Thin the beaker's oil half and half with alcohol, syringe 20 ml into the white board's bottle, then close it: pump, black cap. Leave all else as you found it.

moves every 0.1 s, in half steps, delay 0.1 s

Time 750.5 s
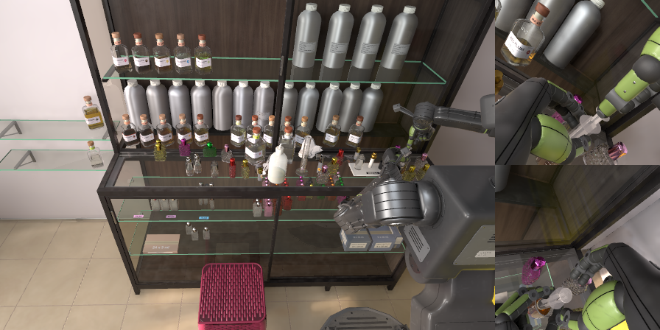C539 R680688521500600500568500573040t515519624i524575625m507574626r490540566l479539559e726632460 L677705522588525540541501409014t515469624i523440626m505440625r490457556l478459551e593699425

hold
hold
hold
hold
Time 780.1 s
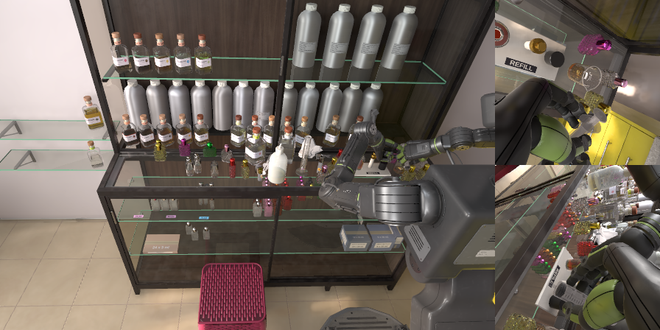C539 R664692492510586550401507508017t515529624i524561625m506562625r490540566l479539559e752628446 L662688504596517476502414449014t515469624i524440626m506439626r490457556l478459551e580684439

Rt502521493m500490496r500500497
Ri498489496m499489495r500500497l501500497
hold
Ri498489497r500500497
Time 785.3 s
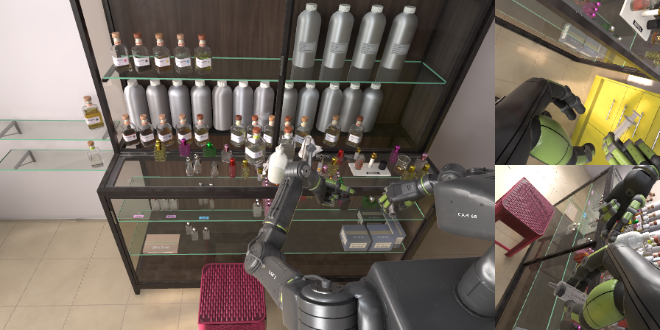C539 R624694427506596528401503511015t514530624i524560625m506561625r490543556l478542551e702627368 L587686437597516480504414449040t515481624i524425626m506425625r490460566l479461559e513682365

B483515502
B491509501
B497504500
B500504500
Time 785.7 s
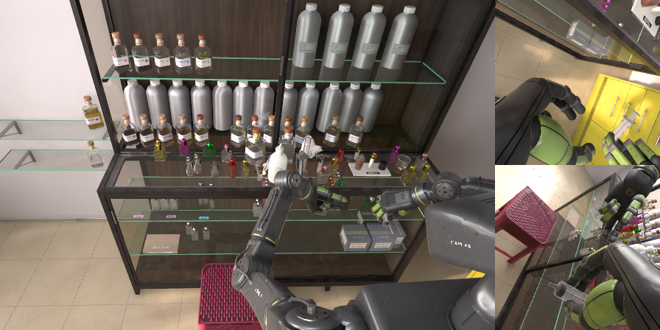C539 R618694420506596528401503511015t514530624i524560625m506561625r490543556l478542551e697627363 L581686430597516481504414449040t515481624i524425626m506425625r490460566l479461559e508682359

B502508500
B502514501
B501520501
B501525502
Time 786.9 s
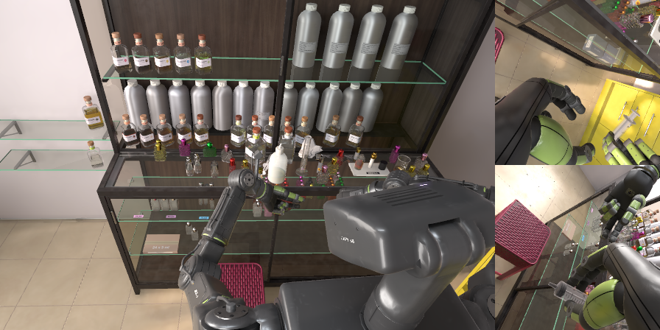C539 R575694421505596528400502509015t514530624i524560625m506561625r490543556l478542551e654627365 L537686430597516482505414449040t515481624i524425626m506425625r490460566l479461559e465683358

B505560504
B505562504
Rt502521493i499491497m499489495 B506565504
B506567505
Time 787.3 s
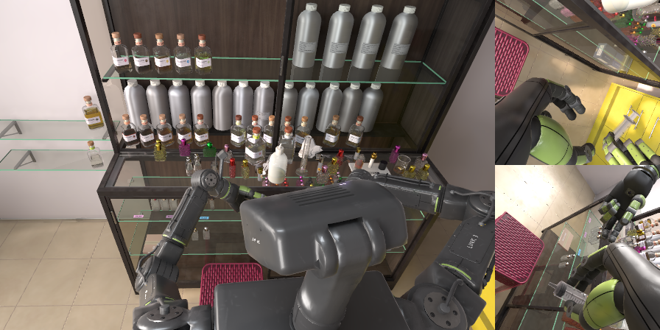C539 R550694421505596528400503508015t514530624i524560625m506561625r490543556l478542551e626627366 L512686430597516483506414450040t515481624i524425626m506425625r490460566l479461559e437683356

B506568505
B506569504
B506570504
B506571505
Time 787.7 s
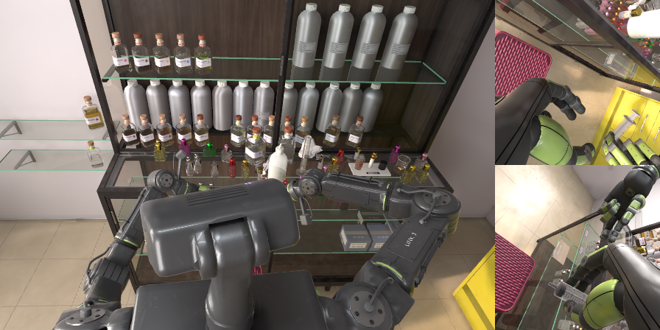C539 R513694420504596528400503507015t515530624i524560625m506561625r490543556l478542551e595627366 L475686429597516485506414450040t515481624i524425626m506425625r490460566l479461559e406683354

B506571505
B506571504
B506570504
B506569505
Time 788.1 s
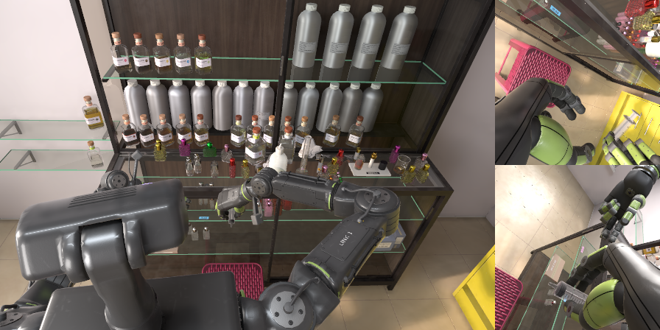C539 R484694419504596528400503505015t515530624i524560625m506561625r490543556l478542551e562627366 L446686427598516486507414450040t515481624i524425626m506425625r490460566l479461559e373683351

B506568505
B505566504
B505563504
B505561504
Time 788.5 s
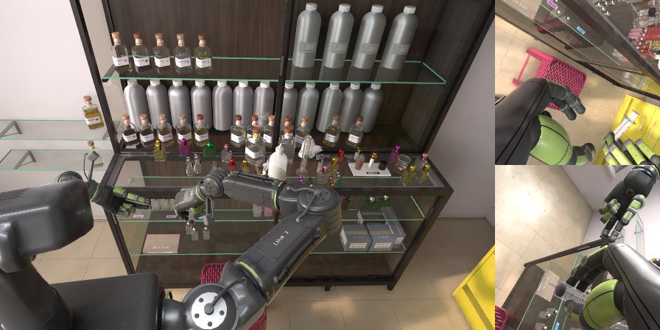C539 R453694418504596528400503504015t515530624i524560625m506561625r490543556l478542551e532627366 L415686425598516487508414450040t515481624i524425626m506425625r490460566l479461559e343683348

B505558504
B505555503
B505552503
B504548503
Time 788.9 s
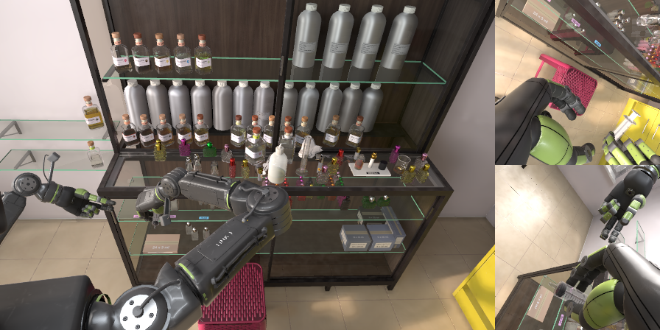C539 R426694416503596528400503503015t515530624i524560625m506561625r490543556l478542551e507627365 L388686423598516488508414450040t515481624i524425626m506425625r490460566l479461559e318683346

B504544503
B504540503
B503536502
B502531502
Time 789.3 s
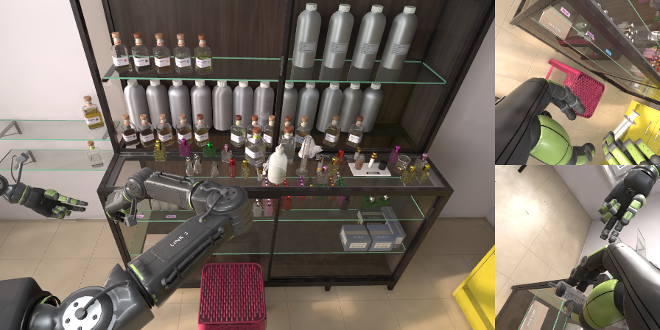C539 R406694415503596528400503502015t515530624i524560625m506561625r490543556l478542551e488627365 L368686421598516489509414450040t515481624i524425626m506425625r490460566l479461559e300683344

Rt503521493 B502526502
B502521502
B502516501
B501511500
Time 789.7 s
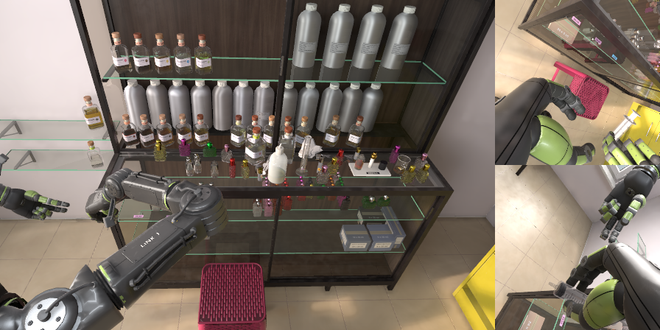C539 R394694414503596528400503501015t515530624i524560625m506561625r490543556l478542551e478627364 L356686420598516490509414450040t515481624i524425626m506425625r490460566l479461559e290683342

B501506500
B502502500
B507499501
B514496501
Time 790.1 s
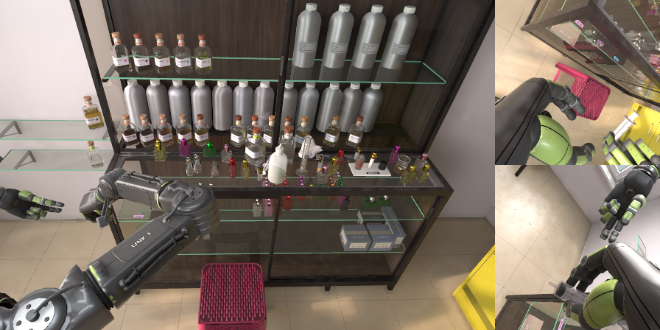C539 R392694414503596528400503501015t515530624i524560625m506561625r490543556l478542551e476627365 L354686420598516490509414450040t515481624i524425626m506425625r490460566l479461559e288683343

B523494501
B531492502
B538491503
B543489503
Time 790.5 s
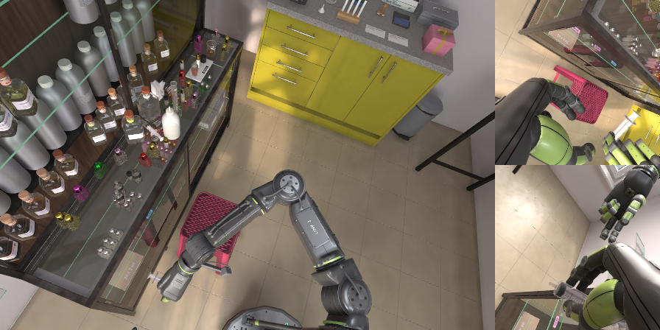C560 R477752280475596513462503408015t515530624i524560625m506561625r490543556l478542551e551686341 L457744247545516588550414490040t515481624i524425626m506425625r490460566l479461559e503741158

B547488503
B551487503
B553487503
B554487503
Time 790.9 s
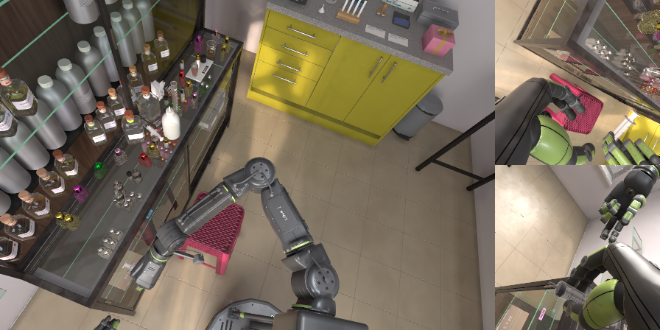C560 R457752288475596513463503407015t515530624i524560625m506561625r490543556l478542551e530686350 L437744255545516588550414490040t515481624i524425626m506425625r490460566l479461559e483741167

B554487504
L503498496 B553487504
B550487503
B546488503
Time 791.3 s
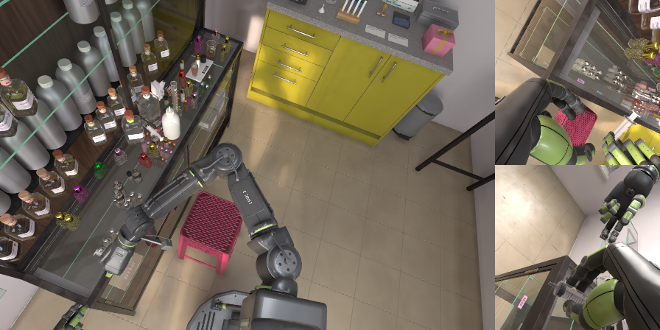C560 R431753298475596512464503407015t515530624i524560625m506561625r490543556l478542551e507686360 L411745264544516588550414491040t515481624i524425626m506425625r490460566l479461559e462741175

B541490503
B536491502
B529493501
B521495501
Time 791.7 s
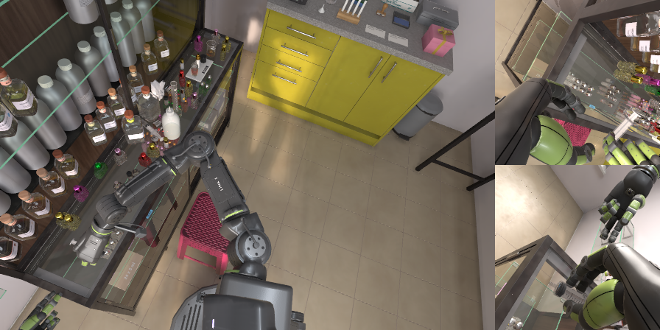C560 R417752304475596512464503407015t515530624i524560625m506561625r490543556l478542551e491686366 L397745270543516589550414491040t515481624i524425626m506425625r490460566l479461559e447741181

B513497501
hold
hold
hold
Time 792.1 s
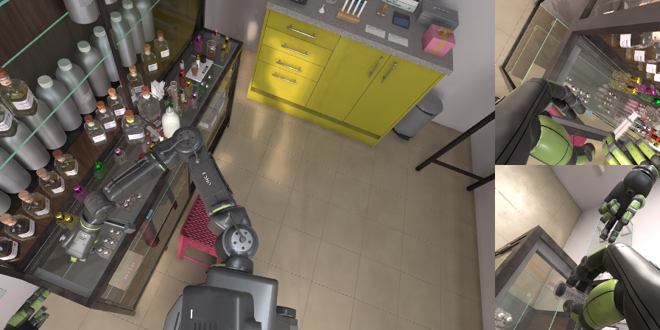C560 R412752305475596512465503406015t515530624i524560625m506561625r490543556l478542551e488686368 L393745271543516589550414492040t515481624i524425626m506425625r490460566l479461559e444741182

hold
hold
hold
hold
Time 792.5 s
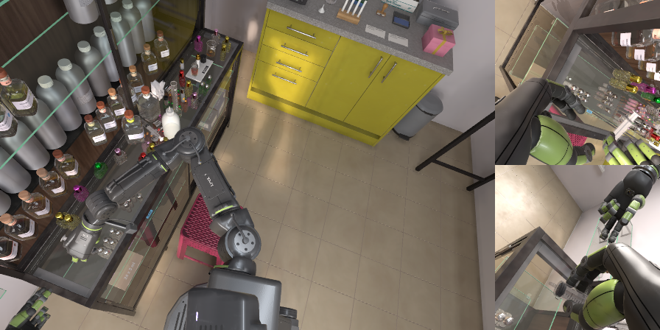C560 R412752305475596512465503406015t515530624i524560625m506561625r490543556l478542551e487686367 L393745271543516589550414492040t515481624i524425626m506425625r490460566l479461559e444741183

hold
hold
hold
R502500508499502498500
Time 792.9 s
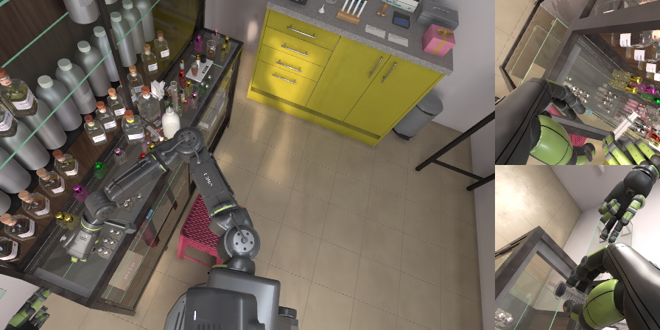C560 R412752305474596512465503406015t515530624i524560625m506561625r490543556l478542551e487686367 L393745271543516589550414491040t515481624i524425626m506425625r490460566l479461559e444741183

R500504524497504495500
R501508548492506488500
R501514568491508485500
R501524577490508483500
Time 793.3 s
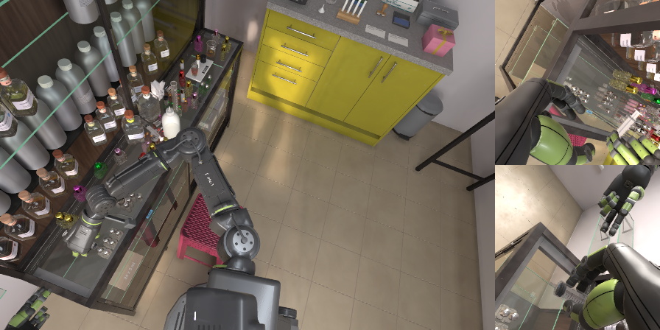C560 R412755315482598509461501408015t515530624i524560625m506561625r490543556l478542551e491689369 L393745271543516589550414491040t515481624i524425626m506425625r490460566l479461559e444741183

R501536579492508482500
R501552568492508484500e497524499
R499562555493508486500e486526493
R500558533496506491500e490526493
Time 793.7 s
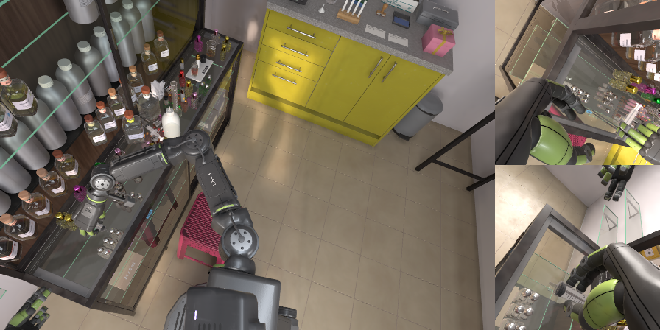C560 R413764329494600503456500410015t515530624i524560625m506561625r490543556l478542551e491695370 L393745271543516589550414492040t515481624i524425626m506425625r490460566l479461559e444741183

R502546514e493524494
R502534504500500500500e493516494
R503532501
R502528499
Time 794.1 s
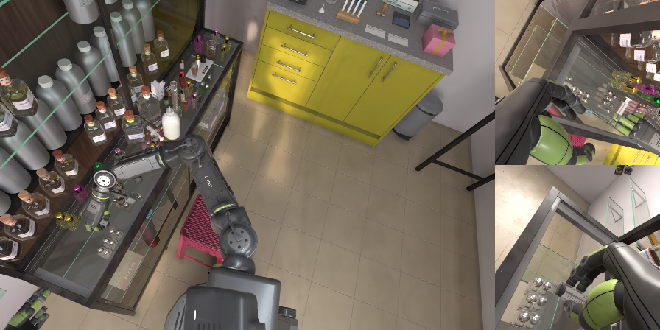C560 R413774333497600501455500411015t515530624i524560625m506561625r490543556l478542551e490699369 L393745271543516589550414492040t515481624i524425626m506425625r490460566l479461559e444741183

R501522497
R501514497
R503508496
R501502497
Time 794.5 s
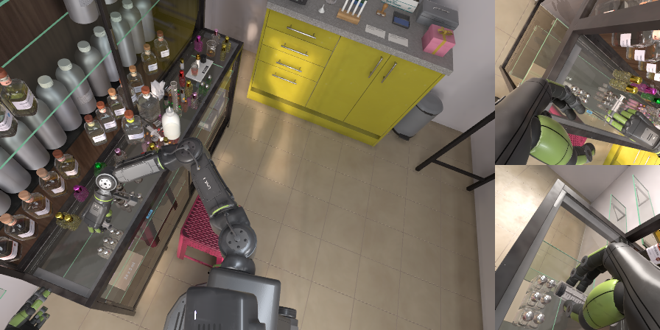C560 R413779333497600501455500411015t515530624i524560625m506561625r490543556l478542551e489701368 L393745271543516589550414492040t515481624i524425626m506425625r490460566l479461559e444741183

hold
hold
hold
hold
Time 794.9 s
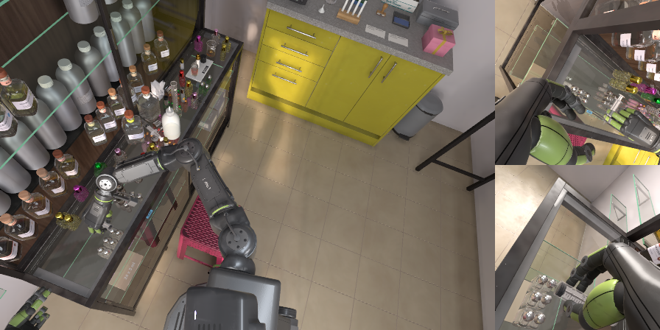C560 R413780333497600501455500411015t515530624i524560625m506561625r490543556l478542551e489701368 L393745271543516589550414492040t515481624i524425626m506425625r490460566l479461559e444741183

hold
R503500496500504500500
R503504496499506498500
R504506498
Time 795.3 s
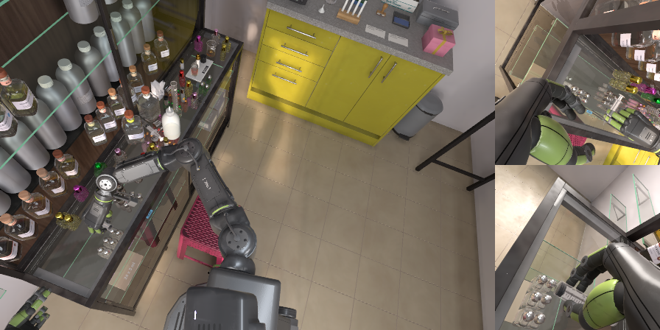C560 R413780332497600501453500412015t515530624i524560625m506561625r490543556l478542551e489701368 L393745271543516589550414492040t515481624i524425626m506425625r490460566l479461559e444741183

R503506496
R501506497
R501504497
R504496498
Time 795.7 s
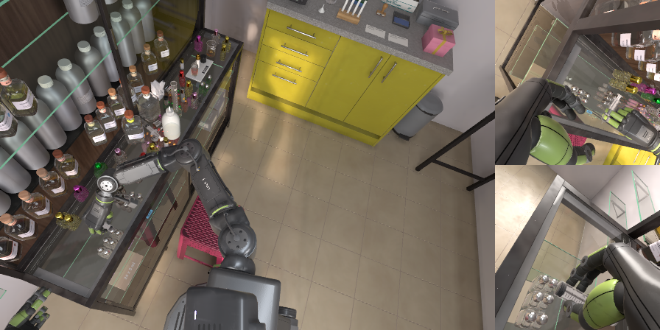C560 R413781332498600501452500412015t515530624i524560625m506561625r490543556l478542551e489702368 L393745271543516589550414491040t515481624i524425626m506425625r490460566l479461559e444741183

hold
hold
R501498497
hold
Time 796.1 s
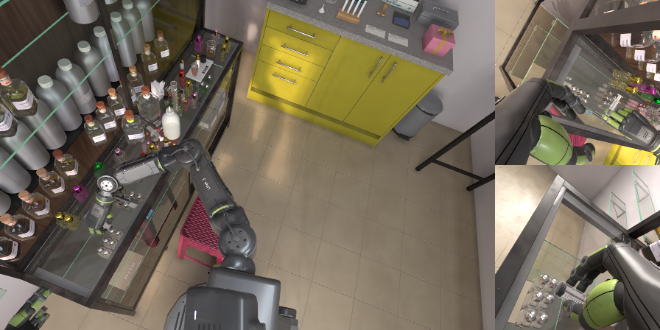C560 R413781332498600501452500412015t515530624i524560625m506561625r490543556l478542551e489702368 L393745271543516589550414491040t515481624i524425626m506425625r490460566l479461559e444741183

hold
Rt501513496i499495498m500494497
Rt500502500i500499500m500499500
Rt500498500i500502500m500502500
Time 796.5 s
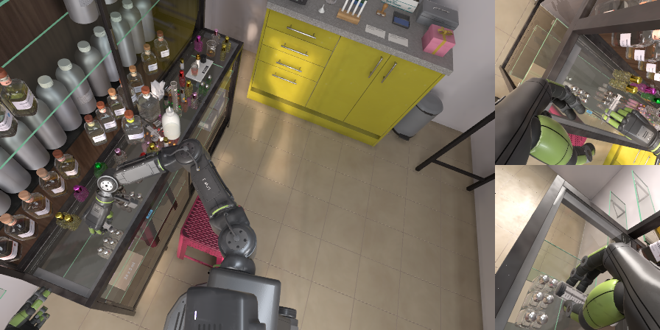C560 R413781332498600501452500412016t515530624i524560625m506561625r490543556l478542551e489702368 L393745271543516589550414491040t515481624i524425626m506425625r490460566l479461559e444741183

Rt500496500i500504500m500504500
R502498499t500493500i500510500m500509500r500499501l500499501
Rt500491500i500511500m500510500r500500503l500500503
Rt500495500i500508500m500507500r500499504l500499504
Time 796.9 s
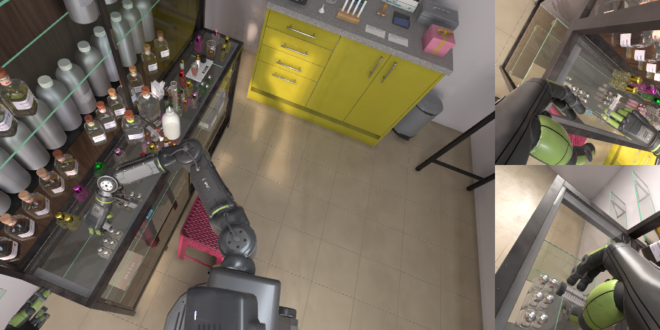C560 R413781332498600501452500412031t515523624i524569625m506569625r490542557l478541552e489702368 L393745271543516589550414492040t515481624i524425626m506425625r490460566l479461559e444741183

Rr500499503l501497504
Rr500498506l501498505
Ri499500500l501499503
R501494497r500499504l500501503
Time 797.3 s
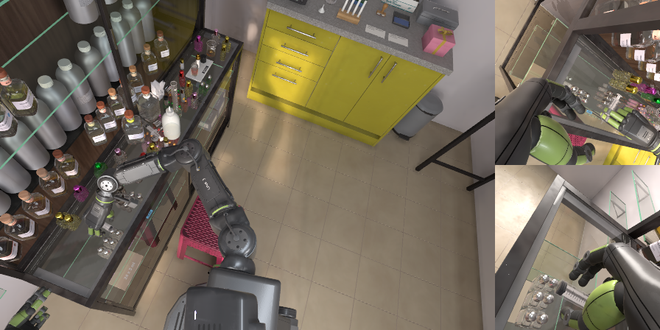C560 R413781332498600501452500412037t515521624i524572625m506572625r490541562l478539557e489702368 L393745271543516589550414492040t515481624i524425626m506425625r490460566l479461559e444741183

R501488497r500500502l501500502
R501476497
R504460498r500500501
R504450498
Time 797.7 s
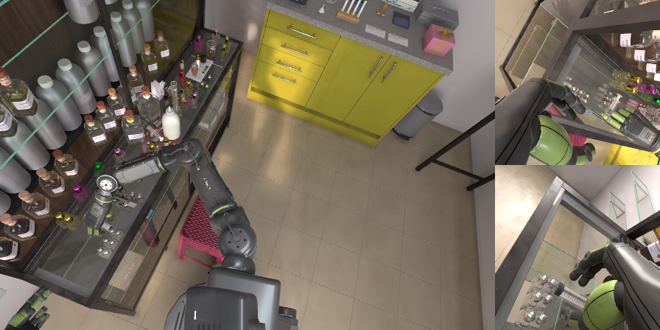C560 R413778332498600501452500412036t515521624i523572625m506572625r490541566l479539560e490700369 L393745271543516589550414492040t515481624i524425626m506425625r490460566l479461559e444741183

R501446497
R501450497
R501464497
R500478496500502500500t500498500i500502500m500502500
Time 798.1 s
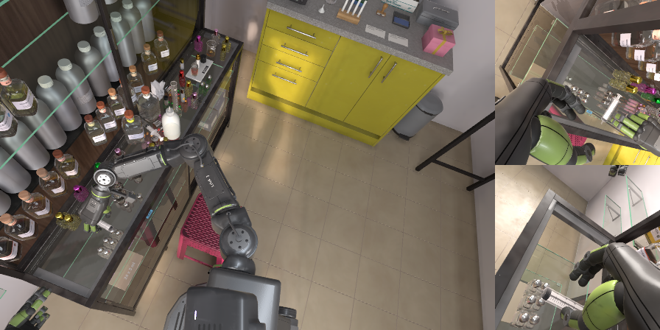C560 R413768332498600501452500412036t515521624i523572625m506572625r490540566l479539560e492696370 L393745271543516589550414491040t515481624i524425626m506425625r490460566l479461559e444741183

R497488495500508500500
R493492490500514500500
R488490484500522500500e495486498
R483488477500528500500e487482495
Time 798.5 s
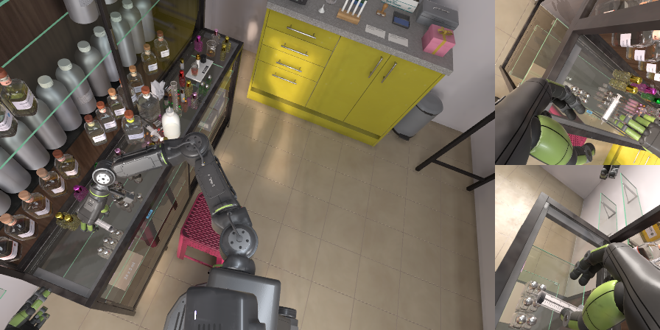C560 R412766331498600501446500416040t515519624i523574625m506574625r490540566l479539560e492695370 L393745271543516589550414492040t515481624i524425626m506425625r490460566l479461559e444741183

R479488474500534500500e489478496
R479488474500536500500
R479486474498536501500
R479486474498536501500
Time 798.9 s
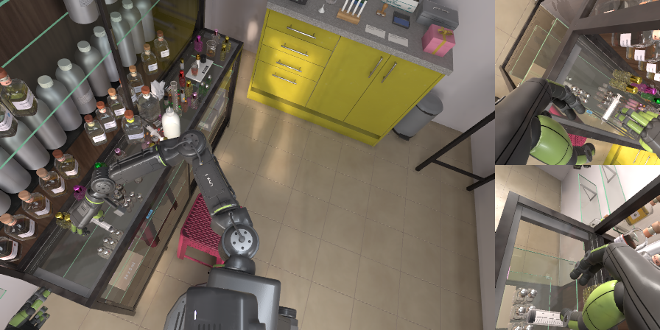C560 R407763326499600501426500433040t515519624i523574625m506574625r490540566l479539560e489690369 L393745271543516589550414491040t515481624i524425626m506425625r490460566l479461559e444741183

R479486474500536500500
R479484474500536500500
R478486473498536501500
R478486473498536501500e467478478
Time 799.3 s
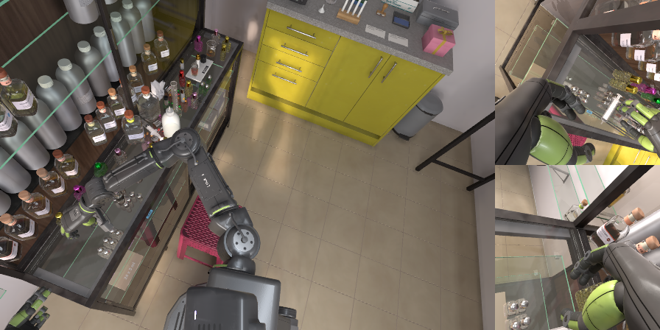C560 R402761321499600501411500455040t515519624i523574625m506574625r490540566l479539560e484685365 L393745271543516589550414491040t515481624i524425626m506425625r490460566l479461559e444741183

R475484470498538501500
R467480462498538501500
R457474450498536501500
R449472442500536500500
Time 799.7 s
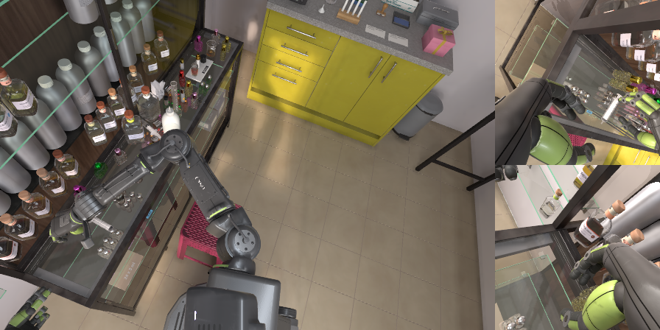C560 R395758314499600500402499481040t515519624i523574625m506574625r490540566l479539560e475682359 L393745271543516589550414492040t515481624i524425626m506425625r490460566l479461559e444741183

R442470437500534500500
R448472440498530501500e438490434
R464480457498522501500e458486449
R482486475500512500500e477494469
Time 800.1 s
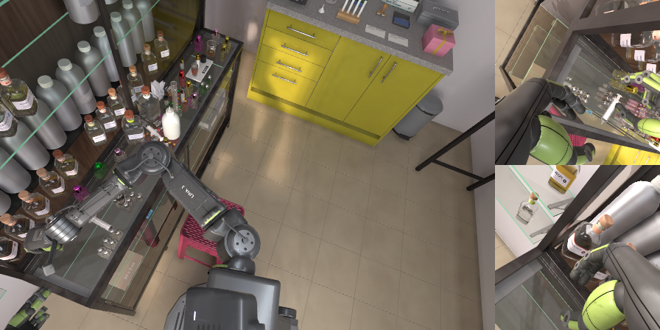C560 R382752301500600500400500506040t515519624i523574625m506574625r490540566l479539560e463679346 L393745271543516589550414491040t515481624i524425626m506425625r490460566l479461559e444741183

R494492492
hold
R503498501
hold
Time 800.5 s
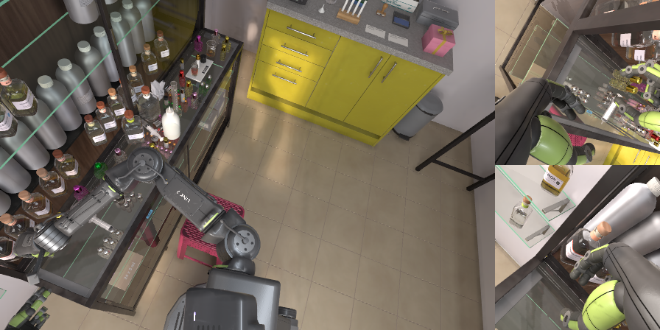C560 R381751300500600500400500508040t515519624i523574625m506574625r490540566l479539560e462679345 L393745271543516589550414491040t515481624i524425626m506425625r490460566l479461559e444741183

B498500500
B492500500
B482500500
B471499500
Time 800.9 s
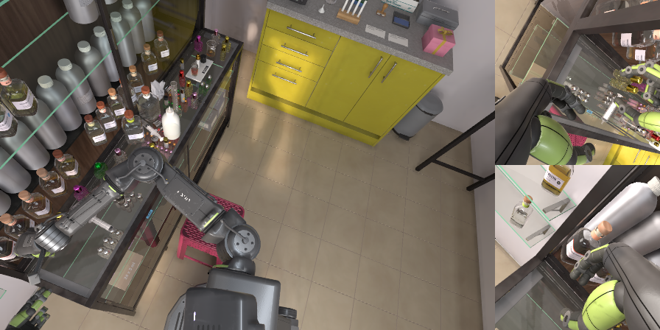C560 R382752300500600500400500508040t515519624i523574625m506574625r490540566l479539560e466679345 L394745271543516589550414491040t515481624i524425626m506425625r490460566l479461559e448741182

B461499499
B453499499
B446499499
B440499500
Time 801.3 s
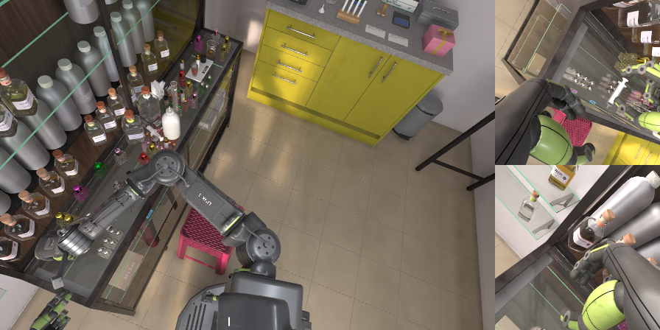C560 R401751298500600500400500508040t515519624i523574625m506574625r490540566l479539560e486679342 L414745268543516589550414491040t515481624i524425626m506425625r490460566l479461559e468741179

B436499500
B434499499
B434499499
B435499499
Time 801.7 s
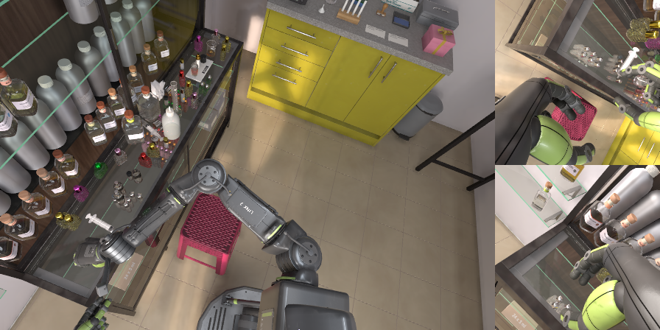C560 R429751294500600500400500508040t515519624i523574625m506574625r490540566l479539560e514679338 L442745265543516589550414491040t515481624i524425626m506425625r490460566l479461559e496741175

B437499500
B442499500
B448499499
B455499499
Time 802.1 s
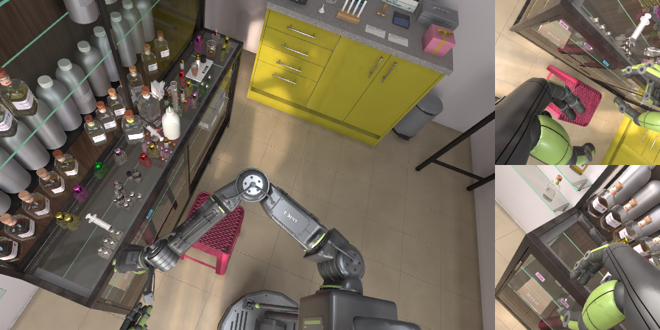C560 R456751290500600500400500508040t515519624i523574625m506574625r490540566l479539560e540679334 L468744261543516589550414491040t515481624i524425626m506425625r490460566l479461559e521741172

B464499500
B474500500
B484500500
hold
